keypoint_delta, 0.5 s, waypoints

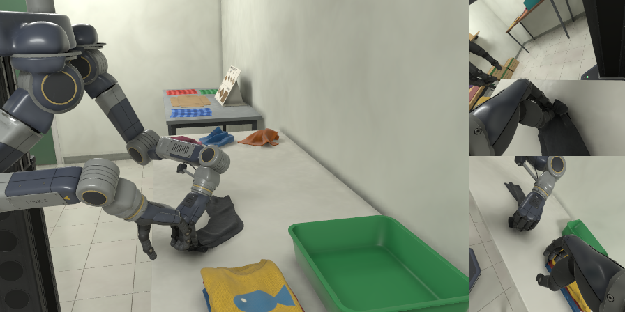R -160 460 772, 7 100 6, 74 -9 67, 41, tips 15 19 124, 21 75 125, 4 75 125, -12 76 122, -27 78 110. L -141 551 954, -1 100 -2, 61 2 79, 1, tips 14 -35 125, 19 -52 126, 4 -49 126, -12 -47 122, -27 -49 109. Base. Camera 1377, 0 31 95, 100 1 0

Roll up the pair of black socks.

R500500501497501496503500502t500500500m500500500r500500500l500500500 L524483531472498465477493472t504476491i500514495m501508496r500500500l500500500 B500500500
